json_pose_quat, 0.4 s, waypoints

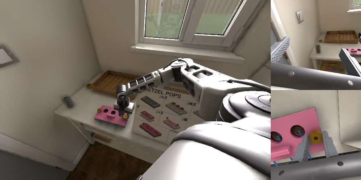R 407 -187 58, 0 0 -100, -81 -59 0, 28. L 339 423 423, 77 -63 -7, -61 -71 -35, 110. Base. Head -36 42. Camera 107 -49 575, 60 -44 -67, -59 -81 0
{"right": {"position": [0.407, -0.187, 0.058], "rotation": [0.000, 0.892, -0.451, -0.001], "gripper": 0.028}, "left": {"position": [0.339, 0.423, 0.423], "rotation": [0.110, 0.633, -0.365, 0.673], "gripper": 0.110}, "base": [0.000, 0.000, 0.000], "head": [-0.630, 0.733]}

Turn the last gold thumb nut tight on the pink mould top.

{"right": {"rotation": [0.000, 0.881, -0.473, -0.001], "gripper": 0.020}}
